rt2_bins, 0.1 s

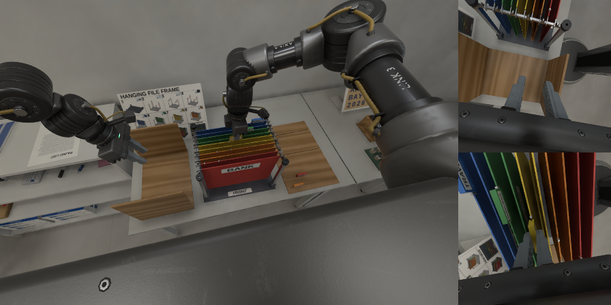R 515 -128 297, 0 1 -100, -100 2 0, 8. L 448 198 376, -1 -34 -94, -100 2 0, 31. Base. Head -12 59. Camera 115 -14 862, 50 -11 -86, -21 -98 0

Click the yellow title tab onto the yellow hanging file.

0 128 128 128 128 128 128 255 128 128 128 128 128 128 184 128 128 128 128 128
